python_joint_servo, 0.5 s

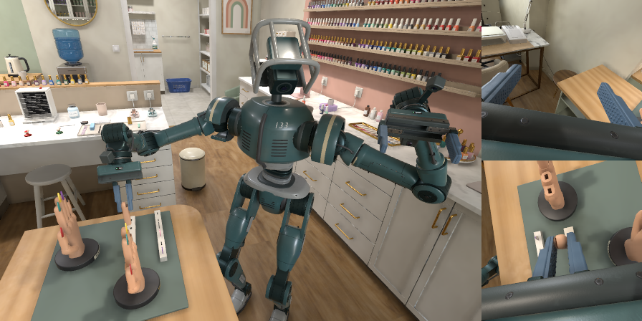R joints 63 46 -39 94 -102 87 -10, 562 -221 184, 38 41 -83, 74 -68 0, 16. L joints 18 75 46 131 -110 88 30, 378 423 444, 97 11 -23, 10 -99 -2, 110. Torso joints 383. Base. Camera 957 333 652, -79 -40 -46, -47 88 3
right.servo_j([1.103, 0.795, -0.688, 1.643, -1.780, 1.524, -0.183])
right.gripper.move(0.016)
left.servo_j([0.307, 1.301, 0.806, 2.293, -1.927, 1.537, 0.525])
left.gripper.move(0.110)
torso.move(0.383)
base.move(0.000, 0.000, 0.000)

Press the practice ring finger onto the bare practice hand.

right.servo_j([1.320, 0.534, -0.780, 1.372, -1.864, 1.562, -0.164])
right.gripper.move(0.000)
left.servo_j([0.307, 1.302, 0.806, 2.293, -1.926, 1.537, 0.525])
